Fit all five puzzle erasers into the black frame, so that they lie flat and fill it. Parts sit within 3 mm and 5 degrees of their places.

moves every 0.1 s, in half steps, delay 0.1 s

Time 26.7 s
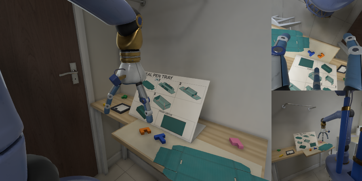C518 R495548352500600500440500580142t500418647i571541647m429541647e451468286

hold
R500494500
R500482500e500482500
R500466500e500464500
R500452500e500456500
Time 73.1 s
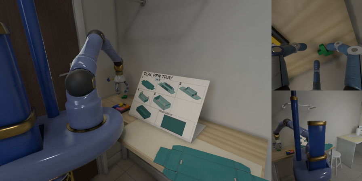C518 R464592521500600500532500595056t500464638i531518638m469518638e445490453

hold
hold
hold
R513514515t500502498i498499497m502499497
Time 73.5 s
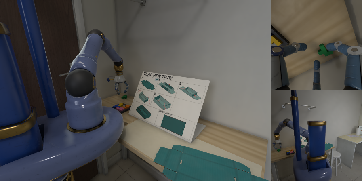C518 R464592521500600500532500595056t500464638i531518638m469518638e445490453

R527530531500498500500t500504496i499499499m501500499
R532536537t500503499i496498499m504498499
R528532530500498500500t500499500i499499498m502499498
R517518518t500501499i500501500m499500500
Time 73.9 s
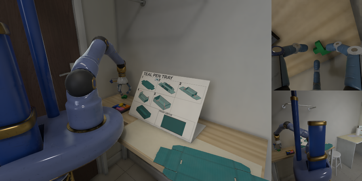C518 R470598527500600500531500595051t500467636i529517637m471517636e449498457

Rt500501500i498499499m502499499
Rt500500499i499500497m500500497
Rt500500499i500499499m501500499
Rt500503498i497498498m503498498
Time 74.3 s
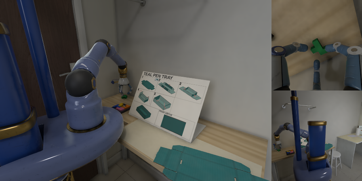C518 R471600529500600500530500595049t500467635i528516634m472516634e450502458

R500500500t500501500i500500499m501500500
R499500503t500502499i497498498m503498498
Rt500499499i501501500m498501500
Rm498501500
Ri502501500
hold
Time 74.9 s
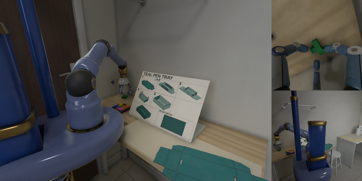C518 R471600529500600500530500595047t500468633i527516633m473516633e450503458

hold
R500514500t500505500i496498500m504498500
R501526502
R503528501i495498500
R501524497t500504500i495497500m505497500
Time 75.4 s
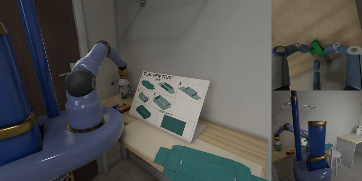C518 R471603529500600500530500595042t500471633i525515633m475515633e451505459

R499512498t500506500i496497500m505497500
R500504500i496497500m505497500
Ri495497500m505497500
Rt500503500m505497500
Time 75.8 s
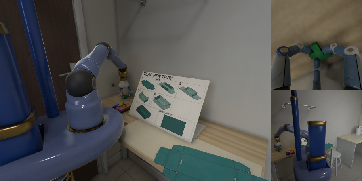C518 R471606529500600500530500595030t500477633i520511633m480512633e451506460

Ri495497500m505497500
Rt500504499i500500499m505497499
Rt500504499i500500499m503498499
Rt500504500m501500499
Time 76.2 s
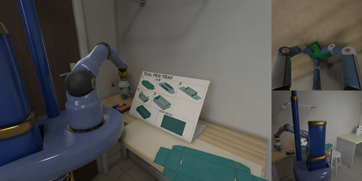C518 R471606529500600500530500595023t500480633i517510634m484509634e451506460

Rt500504500
Rt500500499i496499498m504498497
Rt500502497i493496496m507495495
Rt500503497i491495495m509494494
Ri493496497m508496496
Rt500503498i495498498m507497497
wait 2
Ri495498497
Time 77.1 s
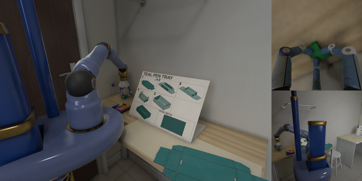C518 R471606529500600500530500595021t500482632i518509632m485508633e451506460

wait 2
R501474493
R501450481
R503442448500498500500
R505454416500496500500
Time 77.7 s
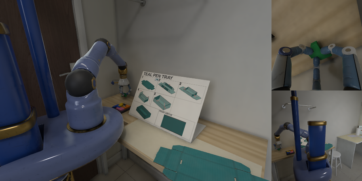C518 R471599526500600500530499595021t500482632i518509632m485508633e450501458

R507470395498494501500
R506486386498494501500t500504497i494497497m508496495
R506496386497494499500t500505497i493497497
R508500385497494499500i493497496m509496494e499442450
